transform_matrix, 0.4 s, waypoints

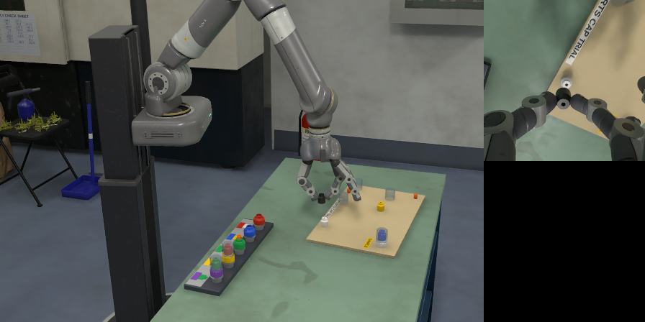R 537 -186 934, 5 1 -100, 99 15 5, 16, tips 0 -22 176, 30 98 175, 0 18 178, -30 95 176. Base. Camera 561 -1900 1718, -14 92 -37, 99 13 -3
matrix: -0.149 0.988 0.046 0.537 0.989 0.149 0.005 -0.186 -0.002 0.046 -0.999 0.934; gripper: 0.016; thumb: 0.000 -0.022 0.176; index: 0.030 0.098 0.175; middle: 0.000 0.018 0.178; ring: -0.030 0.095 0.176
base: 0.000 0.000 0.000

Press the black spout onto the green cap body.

matrix: -0.150 0.988 0.026 0.444 0.989 0.150 0.006 -0.265 0.002 0.027 -1.000 0.943; gripper: 0.002; thumb: 0.000 -0.014 0.173; index: 0.030 0.096 0.176; middle: 0.000 0.005 0.173
